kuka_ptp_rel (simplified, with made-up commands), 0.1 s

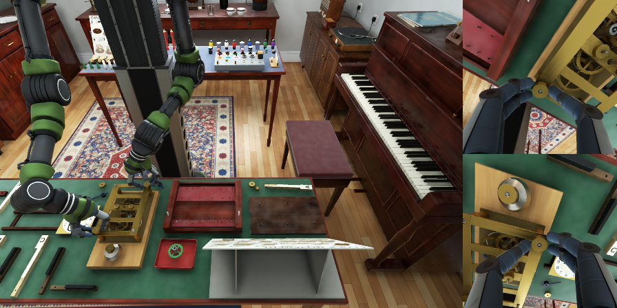R joints -11 28 48 39 -85 73, 581 -56 906, 1 -1 -100, 36 -93 1, 24, tips 0 -22 145, 12 19 146, -12 19 147. L joints -18 -13 99 30 -60 127, 392 71 906, -2 1 -100, 47 -88 -2, 23, tips 0 21 145, 12 -19 146, -12 -19 146. Torso joints 817. Base. Camera 980 401 1655, -71 0 -71, 1 100 -1

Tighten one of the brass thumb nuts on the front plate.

R: PTP_REL {A1 -0.40, A2 2.46, A3 -4.46, A4 -2.69, A5 -1.70, A6 -6.74}
R: GRIP(19.7)
R: SET_thumb({thumb_x 0.0, thumb_y 3.3, thumb_z 0.5})
R: SET_index({index_x 0.0, index_y -4.8, index_z 1.0})
R: SET_middle({middle_x 0.0, middle_y -6.2, middle_z 0.0})
L: PTP_REL {A1 -1.62, A2 -0.32, A3 0.43, A4 -7.05, A5 1.59, A6 11.39}
L: GRIP(22.4)
L: SET_thumb({thumb_x 0.0, thumb_y 1.5, thumb_z 1.2})
L: SET_index({index_x 0.0, index_y 5.3, index_z 1.1})
L: SET_middle({middle_x 0.0, middle_y 4.3, middle_z 1.0})
